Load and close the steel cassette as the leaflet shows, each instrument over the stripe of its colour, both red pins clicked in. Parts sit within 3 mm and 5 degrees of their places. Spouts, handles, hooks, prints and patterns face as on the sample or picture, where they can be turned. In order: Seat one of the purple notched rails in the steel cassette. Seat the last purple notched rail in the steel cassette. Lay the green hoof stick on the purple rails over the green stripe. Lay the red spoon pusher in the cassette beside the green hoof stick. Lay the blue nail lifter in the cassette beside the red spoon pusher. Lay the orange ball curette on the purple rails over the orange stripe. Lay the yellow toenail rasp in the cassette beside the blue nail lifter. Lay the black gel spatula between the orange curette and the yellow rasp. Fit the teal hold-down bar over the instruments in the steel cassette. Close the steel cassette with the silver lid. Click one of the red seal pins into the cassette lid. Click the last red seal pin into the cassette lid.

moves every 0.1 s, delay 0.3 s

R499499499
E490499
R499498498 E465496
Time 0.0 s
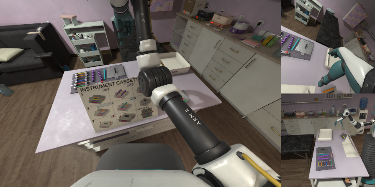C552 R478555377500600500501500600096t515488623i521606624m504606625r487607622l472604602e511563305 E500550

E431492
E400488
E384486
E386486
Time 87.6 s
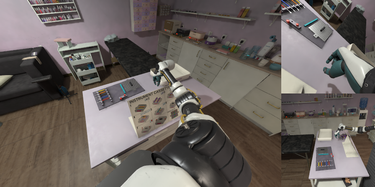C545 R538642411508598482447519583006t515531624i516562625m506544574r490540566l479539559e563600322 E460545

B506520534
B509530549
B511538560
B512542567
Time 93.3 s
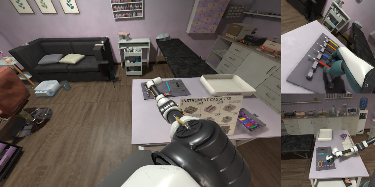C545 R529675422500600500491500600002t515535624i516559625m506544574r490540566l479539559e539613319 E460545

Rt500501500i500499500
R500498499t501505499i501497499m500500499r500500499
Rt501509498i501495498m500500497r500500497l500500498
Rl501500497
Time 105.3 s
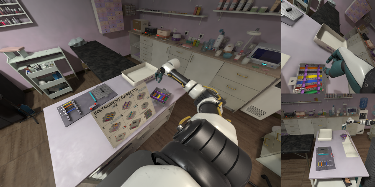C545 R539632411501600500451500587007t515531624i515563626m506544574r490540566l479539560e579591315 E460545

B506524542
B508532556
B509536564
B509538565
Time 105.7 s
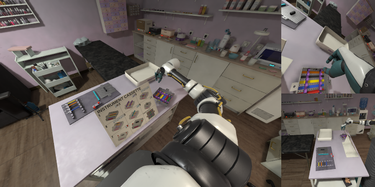C546 R538632411500600500451500587007t515531624i515563626m506544574r490540566l479539560e579590314 E460545

B509535561
B507530553
B505521538
B503511521
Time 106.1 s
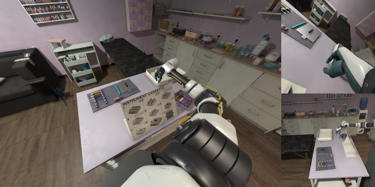C546 R539632411501600500451500587007t515531624i515563626m506544574r490540566l479539560e584590313 E460545

B502505511
B505507516
B511515532
B516523549
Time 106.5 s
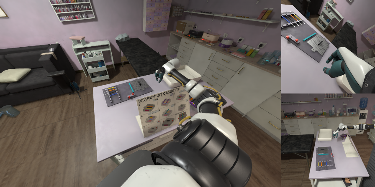C545 R541632412501600500451500587007t515531624i515563626m506544574r490540566l479539560e582590315 E460545

B520530560
B521532564
B521532564
B518527556
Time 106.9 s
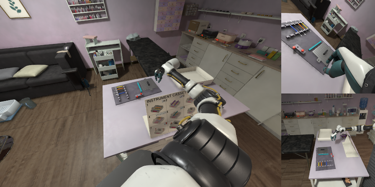C546 R537632411500600500451500587007t515531624i515563626m506544574r490540566l479539560e580591313 E460545

B514521545
B508513529
hold
hold
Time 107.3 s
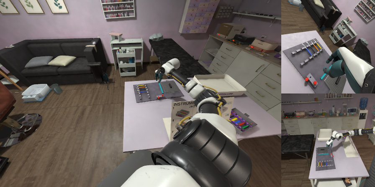C546 R540632411501600500451500587007t515531624i515563626m506544574r490540566l479539560e584591313 E460545

hold
hold
hold
hold
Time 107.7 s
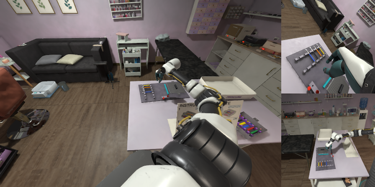C545 R540632412501600500451500587007t515531624i515563626m506544574r490540566l479539560e580590315 E460545

hold
hold
R501499499
hold
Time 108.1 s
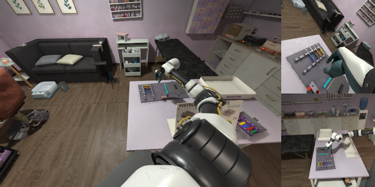C545 R539632411501600500451500587007t515531624i515563626m506544574r490540566l479539560e579591315 E460545

hold
R500497502
R503497508500501500500
R506498519499503500500
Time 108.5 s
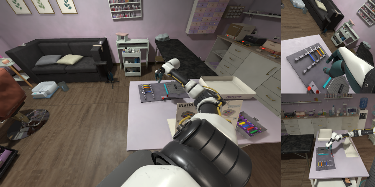C545 R539632412500600500451500587007t515531624i515563626m506544574r490540566l479539560e579591315 E460545

R508500530498506500500
R505502535498507500500
R499506531498509500500
R495509525498510500500
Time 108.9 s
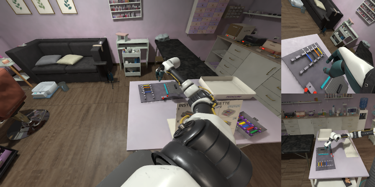C545 R542632417500600499454501589007t515531624i515563626m506544574r490540566l479539560e573594318 E460545

R493512521499510499500
R485522514500512499500
R474534506501515499500
R466544493502515499500
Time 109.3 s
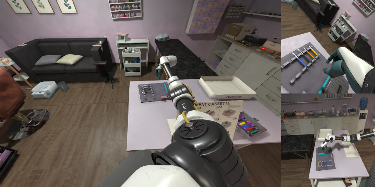C546 R542635430499600496466504594007t515531624i515563626m506544574r490540566l479539560e552594328 E460545

R464546482504513498500
R469544475504509499500
R475538473503506500500
R484527478
